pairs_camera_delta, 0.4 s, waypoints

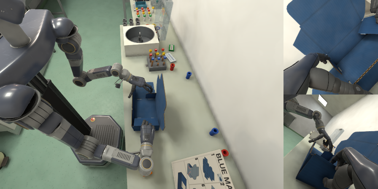R 18 189 815, 4 -13 99, 5 -99 -13, 24, tips 15 20 124, 15 74 125, 6 43 74, -10 40 66, -22 39 59. L 6 -19 960, 30 60 74, -93 -1 38, 96, tips 79 28 96, 24 -112 122, 4 -110 125, -10 -41 66, -21 -39 60. Base. Camera 838, 0 -57 -82

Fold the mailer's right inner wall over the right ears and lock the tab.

R: position x=+0 y=+0 z=+1 grip=-1 thumb thumb_x=+0 thumb_y=+0 thumb_z=+0 index index_x=+0 index_y=-1 index_z=+0 middle middle_x=+0 middle_y=+0 middle_z=+0 ring ring_x=+0 ring_y=+0 ring_z=+0 little little_x=+0 little_y=+0 little_z=+0 | L: position x=+0 y=+2 z=+3 rotation rx=+0.2 ry=-0.6 rz=+0.3 grip=-1 thumb thumb_x=+3 thumb_y=-4 thumb_z=+1 index index_x=-1 index_y=+5 index_z=+2 middle middle_x=+0 middle_y=+0 middle_z=+0 ring ring_x=+0 ring_y=+0 ring_z=+0 little little_x=+0 little_y=+0 little_z=+0 | base forward=+0 left=+0 turn_left=+0.0
